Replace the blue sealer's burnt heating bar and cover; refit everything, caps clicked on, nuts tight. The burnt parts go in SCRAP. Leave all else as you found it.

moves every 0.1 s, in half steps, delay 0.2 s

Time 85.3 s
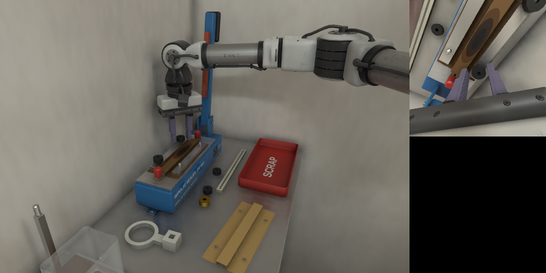C525 R484586425500600499402500479034e567521393

R500500500500612500480
R500500500500578500500
R500500500500532500500
R500498500500466500500
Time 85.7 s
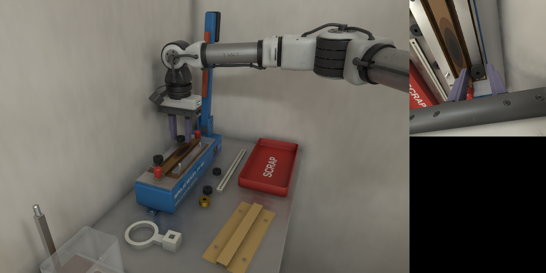C525 R484586425500600499416501554034e567520393

R500498500500414500500
R500498500500384500500
R502498499500378500500
R502498499499376498500
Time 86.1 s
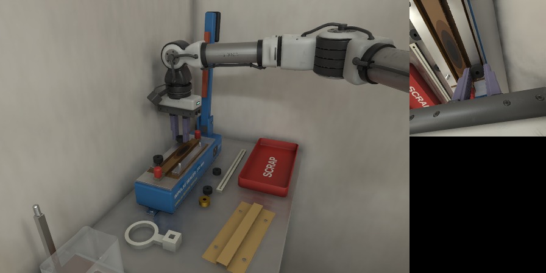C525 R483586425500600499404500527023e567520393

R502496499499376498500
R502498499499376498500
R504498499500386500500
R504498499500426500500
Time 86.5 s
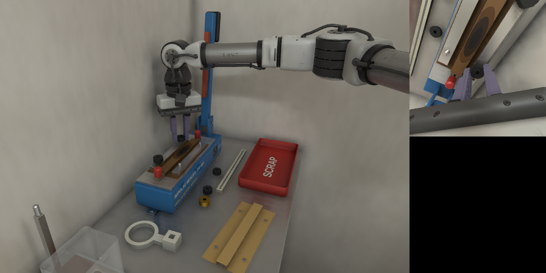C525 R483585425500600499416500445022e567521393

R504498499500468497500
hold
hold
R506488501
